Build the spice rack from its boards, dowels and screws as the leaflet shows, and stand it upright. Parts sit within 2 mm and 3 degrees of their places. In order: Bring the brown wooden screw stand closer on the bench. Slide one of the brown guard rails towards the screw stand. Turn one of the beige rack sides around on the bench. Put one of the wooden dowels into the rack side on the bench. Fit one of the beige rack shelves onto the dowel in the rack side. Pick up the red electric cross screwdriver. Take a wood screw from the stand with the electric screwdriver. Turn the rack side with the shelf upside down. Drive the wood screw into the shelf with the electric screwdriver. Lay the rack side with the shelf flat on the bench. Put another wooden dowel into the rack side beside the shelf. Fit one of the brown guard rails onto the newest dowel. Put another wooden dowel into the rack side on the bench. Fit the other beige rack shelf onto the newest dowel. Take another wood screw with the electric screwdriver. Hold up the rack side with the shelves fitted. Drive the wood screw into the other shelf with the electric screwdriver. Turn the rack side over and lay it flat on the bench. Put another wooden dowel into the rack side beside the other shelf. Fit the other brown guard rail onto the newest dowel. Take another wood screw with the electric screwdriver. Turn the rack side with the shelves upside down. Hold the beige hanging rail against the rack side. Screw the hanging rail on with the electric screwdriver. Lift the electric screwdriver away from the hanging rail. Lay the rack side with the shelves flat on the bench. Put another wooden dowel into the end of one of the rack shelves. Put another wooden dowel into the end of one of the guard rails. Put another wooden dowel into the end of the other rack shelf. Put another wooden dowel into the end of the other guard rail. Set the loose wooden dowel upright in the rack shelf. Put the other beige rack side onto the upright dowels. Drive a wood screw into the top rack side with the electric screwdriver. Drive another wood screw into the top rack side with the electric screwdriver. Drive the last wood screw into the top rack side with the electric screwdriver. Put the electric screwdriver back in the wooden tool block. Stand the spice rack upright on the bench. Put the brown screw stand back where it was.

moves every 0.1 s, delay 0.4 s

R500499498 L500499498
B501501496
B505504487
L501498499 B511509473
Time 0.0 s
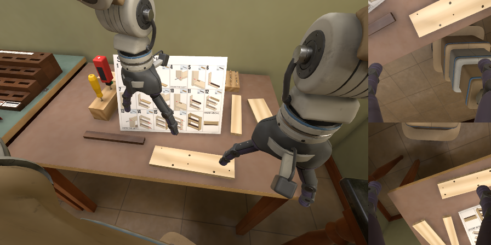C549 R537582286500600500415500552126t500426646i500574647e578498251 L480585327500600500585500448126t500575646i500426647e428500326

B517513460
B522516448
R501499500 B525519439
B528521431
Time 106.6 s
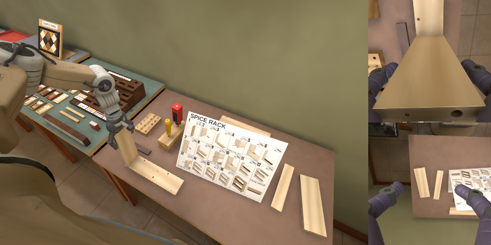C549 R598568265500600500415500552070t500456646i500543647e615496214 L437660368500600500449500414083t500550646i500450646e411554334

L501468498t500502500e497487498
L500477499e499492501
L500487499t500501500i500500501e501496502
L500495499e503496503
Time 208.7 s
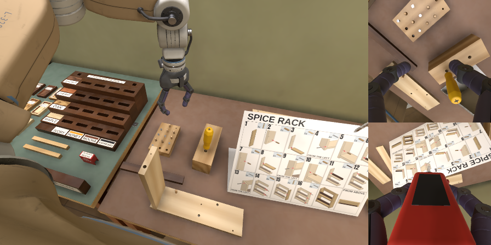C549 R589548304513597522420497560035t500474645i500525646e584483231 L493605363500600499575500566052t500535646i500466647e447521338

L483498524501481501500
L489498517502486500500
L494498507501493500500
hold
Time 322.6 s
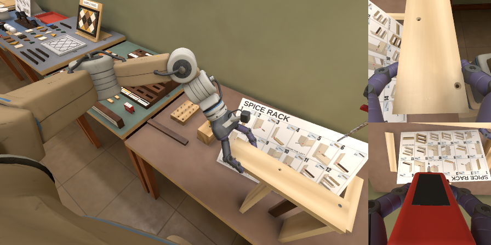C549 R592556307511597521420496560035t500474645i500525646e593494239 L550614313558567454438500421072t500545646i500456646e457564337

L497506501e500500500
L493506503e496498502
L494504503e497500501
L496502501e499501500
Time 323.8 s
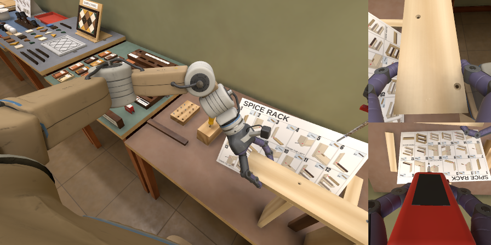C549 R591556307511597521420496560035t500474645i500525646e593494239 L557617308559567454439500421072t500545646i500456646e461566336

R481518487491501505500e493504508
R490508492496501503500e496503505
Re498502503
hold
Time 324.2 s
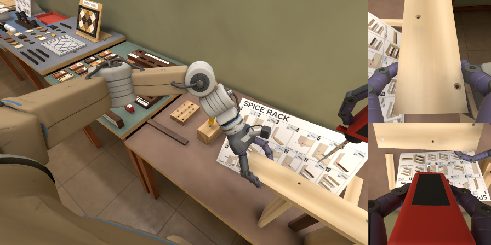C549 R580567300501600505421498562035t500474645i500525646e589494242 L557617308559567454439500421072t500545646i500456646e461566336

hold
hold
hold
R500498498
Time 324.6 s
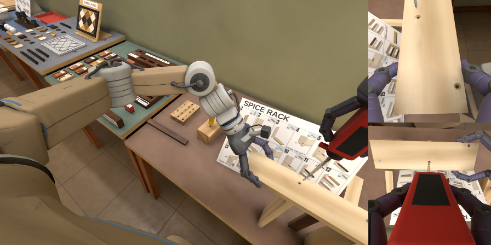C549 R576571298498600499422499563035t500474645i500525646e588494243 L557617308559567454439500421072t500545646i500456646e461566336

hold
R500498498
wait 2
R499503499
R498508499499500500500
R499507499 L500499499
R499503499
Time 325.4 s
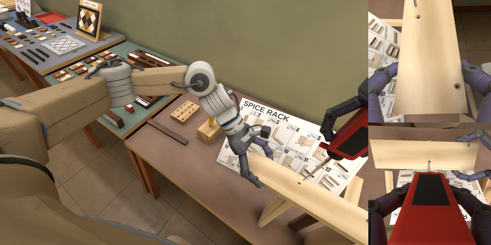C549 R576571298498600499422499563035t500474645i500525646e589494243 L557617308559567454439500421072t500545646i500456646e461566336

R500502498
R500503498
R500504498
R499505498
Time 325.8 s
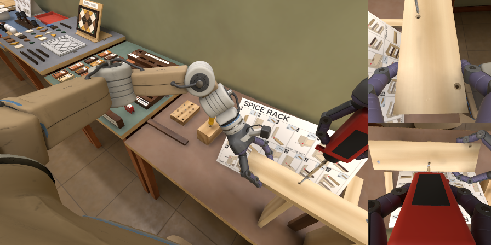C549 R576574298498600498422499563035t500474645i500525646e589496244 L557617308558567454439500421072t500545646i500456646e461566336

R499505498
R499505498
hold
R500499499
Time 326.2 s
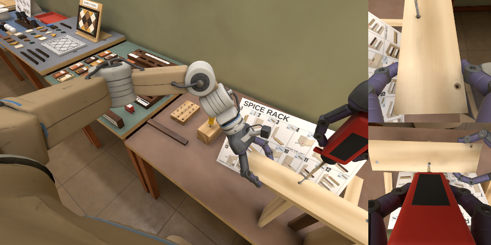C549 R576577298498600498422499563035t500474645i500525646e590497245 L557617308558567454439500421072t500545646i500456646e461566336

hold
hold
R500502498
R500505498
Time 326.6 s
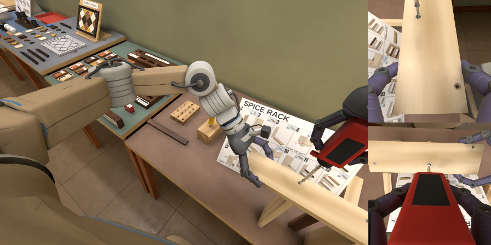C549 R576579298498600498422499563035t500474645i500525646e591498245 L557617308558567454439500421072t500545646i500456646e461566336

R499507498
R499509498
R500509498
hold
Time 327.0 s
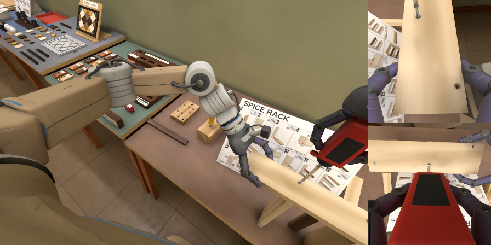C549 R576580298498600498422499563035t500474644i500525646e592499245 L557617308558567454439500421072t500545646i500456646e461566336

hold
R500509499500500501500
R498508500501500502500
R498508500501500502500
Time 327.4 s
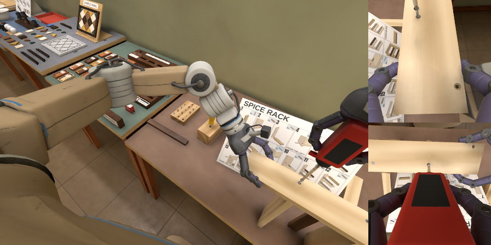C549 R576580299498600499422499563035t500474644i500525645e592499246 L557617308558567454438500421072t500545646i500456646e462566336

R498508500501500502500
R497507500502500502500
R497507500
hold
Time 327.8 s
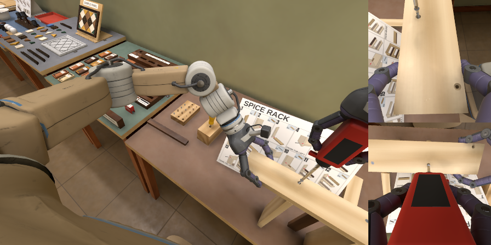C549 R576580299497600499422498562035t500473644i500524645e593500246 L557617309558567454438500421072t500545646i500456646e462566336

hold
hold
hold
hold
